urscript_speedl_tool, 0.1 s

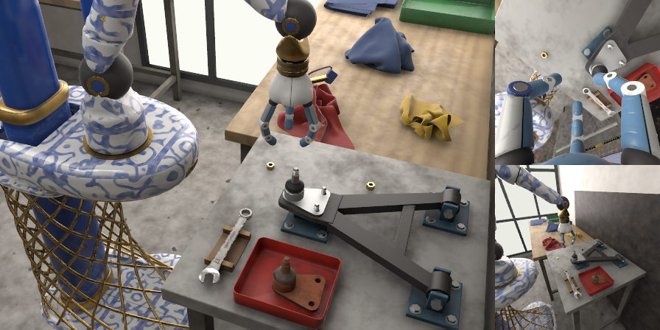R 87 625 885, 0 100 1, -9 1 -100, 56, tips 0 -36 147, 31 18 146, -31 18 147. Base. Camera 801, 0 62 78, 100 0 0

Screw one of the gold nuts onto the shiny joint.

speedl(in_tool([-0.016, -0.123, 0.014, 0.07, 0.01, -1.77]), a=5)
rq_move(155)
set_thumb([0.000, 0.000, 0.000])
set_index([0.000, 0.000, 0.000])
set_middle([0.000, 0.000, 0.000])
set_base([0.000, 0.000, 0.00])
